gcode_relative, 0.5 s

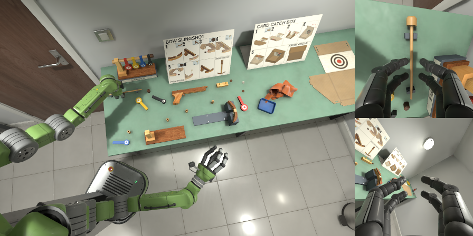R 519 -565 1159, 97 -22 11, -20 -42 88, 30, tips 18 -23 147, 18 23 146, -18 23 146, -18 -23 147. L 663 119 900, 23 16 -96, 79 55 28, 22, tips 19 19 147, 18 -19 147, -18 -19 147, -18 19 147. Base. Camera 344 -430 2052, 26 12 -96, 42 -91 0

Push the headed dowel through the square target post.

T1 G91 G1 X0.0 Y0.0 Z0.0 A0.0 B0.0 C0.0 S30.0
T2 G91 G1 X1.2 Y1.2 Z-26.8 A-0.3 B0.0 C0.8 S22.0
